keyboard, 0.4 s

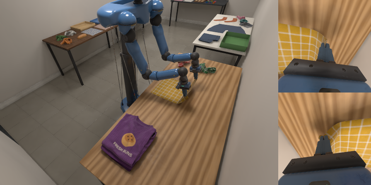R 365 866 880, 22 96 -15, -79 27 55, 2. L 526 865 1112, 22 96 -15, 80 -27 -54, 3. Base. Camera 1798, -3 68 73, 100 4 0

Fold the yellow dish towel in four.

R> x2 L> x3 B -104 3 0.0
